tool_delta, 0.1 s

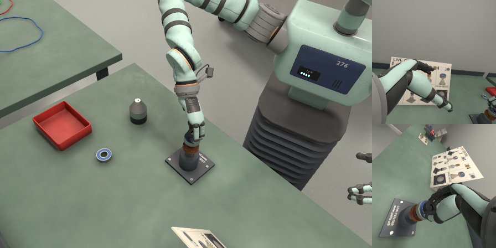R 74 648 534, -1 100 1, 29 1 -96, 24, tips 14 20 104, 21 57 105, 5 58 105. L 354 457 302, -74 55 39, 50 8 86, 81, tips 13 10 103, 18 -89 104, 3 -89 105. Base. Camera 806, 6 75 66, 100 -8 0

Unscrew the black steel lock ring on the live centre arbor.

R499500499499501452485t500518494i498489497m500492497 L500500500 B500500500
